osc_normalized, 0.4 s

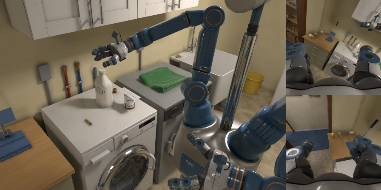R 359 -442 538, 94 -20 -28, -21 -98 -2, 85, tips 0 -55 116, 15 53 117, -15 53 117. L 471 112 455, 32 -94 -7, -85 -32 42, 115, tips 0 72 116, 15 -71 117, -15 -71 117. Camera 847 341 932, -58 -62 -54, -74 68 2

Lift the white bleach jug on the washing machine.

[-0.086, -0.352, -0.355, 0.122, 0.286, -0.306, -0.30, 0.000, 0.006, -0.001, 0.000, -0.002, -0.002, 0.000, -0.002, -0.002, 0.002, 0.000, -0.002, 0.000, 0.000, 0.000, -1.00, 0.000, 0.000, 0.000, 0.000, 0.000, 0.000, 0.000, 0.000, 0.000]
